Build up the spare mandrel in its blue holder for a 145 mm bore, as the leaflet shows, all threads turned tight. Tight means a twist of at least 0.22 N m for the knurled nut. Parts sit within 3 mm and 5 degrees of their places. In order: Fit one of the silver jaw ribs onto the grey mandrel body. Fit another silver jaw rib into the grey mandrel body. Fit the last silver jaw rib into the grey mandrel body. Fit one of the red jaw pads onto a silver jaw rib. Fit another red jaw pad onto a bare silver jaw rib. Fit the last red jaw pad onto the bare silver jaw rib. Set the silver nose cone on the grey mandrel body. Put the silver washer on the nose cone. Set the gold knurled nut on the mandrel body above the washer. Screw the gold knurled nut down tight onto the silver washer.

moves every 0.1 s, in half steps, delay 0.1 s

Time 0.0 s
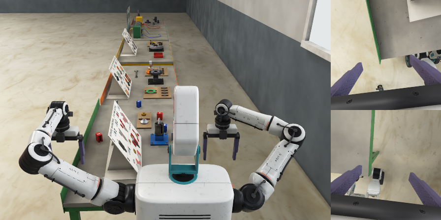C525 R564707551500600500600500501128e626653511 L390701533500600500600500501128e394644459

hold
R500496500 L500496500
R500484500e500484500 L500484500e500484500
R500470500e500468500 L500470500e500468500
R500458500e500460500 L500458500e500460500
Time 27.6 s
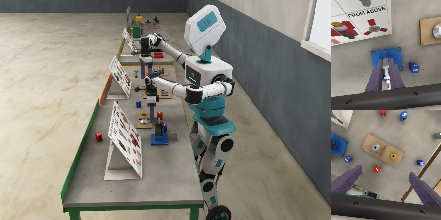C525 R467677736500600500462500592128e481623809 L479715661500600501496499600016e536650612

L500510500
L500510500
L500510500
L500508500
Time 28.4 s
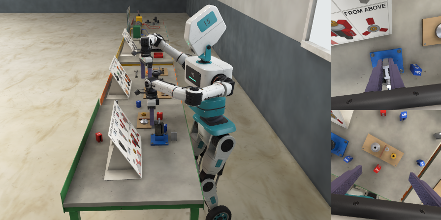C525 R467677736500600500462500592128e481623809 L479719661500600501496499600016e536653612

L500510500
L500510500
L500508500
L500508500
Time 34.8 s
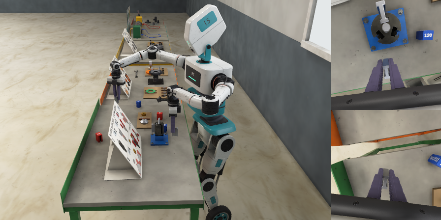C525 R409730784499600500596501474015e475648816 L512728656499600500503500600016e556658598

R568468411502504499500e506482503 L539456391
R570472410499504498500 L539460391
R571476412499504498500 L536464399
R568478411499506498500 L530468413
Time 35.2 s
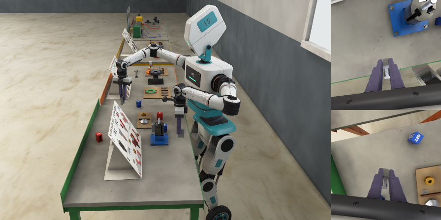C525 R424723765499600501596501471015e477644817 L520718633499600501503499600016e580656591

R567478409499506498500 L520476437
R570478410499506498500e490476465 L513486461
R571478412497506499500e492470459 L507494483
R568476411498506501500 L502498495500500500500
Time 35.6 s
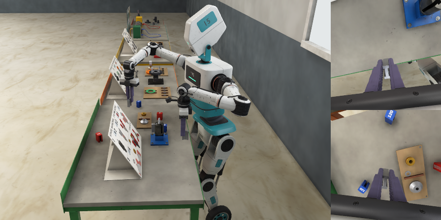C525 R439719745499600501594501466015e475639811 L525714621500600500503500600016e593656591

R568476411499506498500
R568476411499504498500
R571476412500504500500
R570476410498506501500e497470427
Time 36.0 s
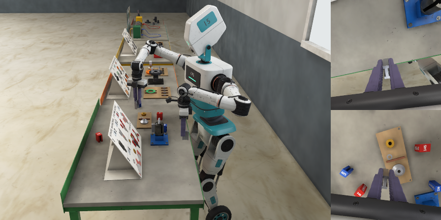C525 R454713725499600501593501463015e472633798 L525714620500600500503500600016e593657591

R570476410497506499500e501470422
R568476411499506498500
R568476411500506500500
R568476411498504501500
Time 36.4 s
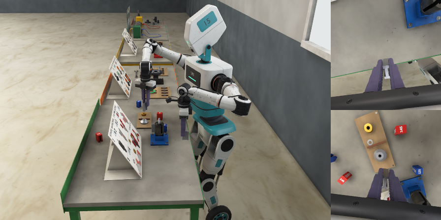C525 R470708705500600501591501458015e472627781 L525714621500600500503500600016e593656591

R568476411498504501500
R569478413497504499500
R571478412499504498500e535486413 L500498500
R565482415500504500500
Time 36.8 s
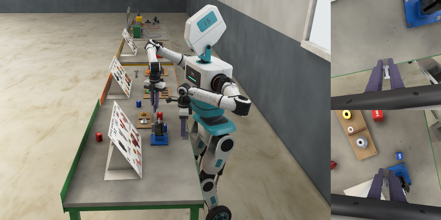C525 R485703686500600501589501455015e477624761 L525714621500600500503500600016e593656591

R553504430
R537528451
R519536476497502499500
R505528493
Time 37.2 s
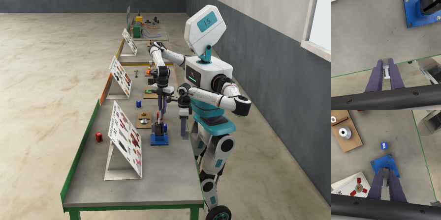C525 R496706672499600502589501454015e484624745 L525714620500600500503500600016e593657591

R500514500
hold
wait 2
R498500501
R498502501498500501500
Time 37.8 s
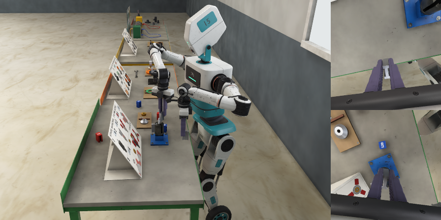C525 R496709672500600501588501453015e483626744 L525714621500600500503500600016e593657591

R498506501
R498508501
R500510500
R500510500
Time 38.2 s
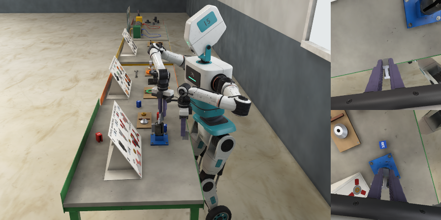C525 R495710672499600500588501453015e483627744 L525714621500600500503500600016e593657591

R501510502
R501512502
R500514500
R500510500
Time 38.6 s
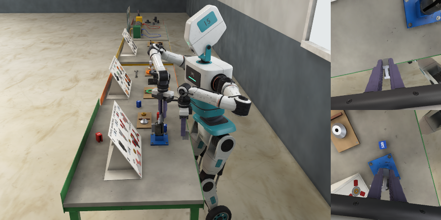C525 R496713672499600500588500453015e482628744 L525714621500600500503500600016e593657591

R498508501
R498508501
R500510500
R500510500501502502500
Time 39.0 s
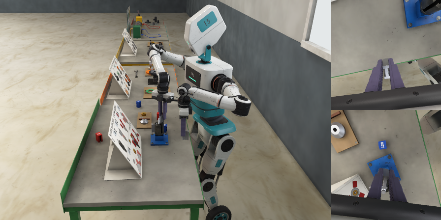C525 R496715672500600500588500453015e482629743 L525714621500600500503500600016e593657591

R500510500
R498510501
R498510501
R498508501
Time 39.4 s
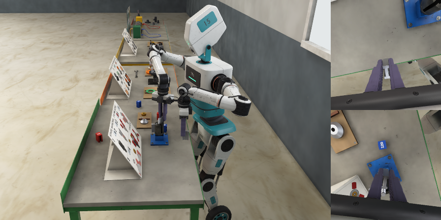C525 R496718672499600500588501453015e482630743 L525714621500600500503500600016e593657591

R500508500
R500510500
R498510501
R498510501
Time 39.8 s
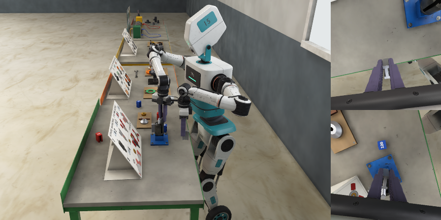C525 R496720672499600500588501453015e482631742 L525714621500600500503500600016e593657591

R498510501
R500510500
R500510500
R498510501
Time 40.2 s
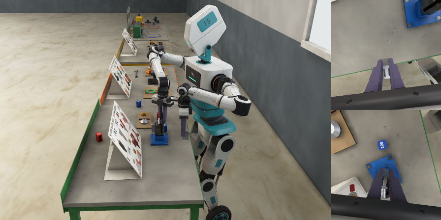C525 R496722672499600500588501453015e481632742 L525714621500600500503500600016e593657591

R498510501
R498510501
R498510501
R498510501
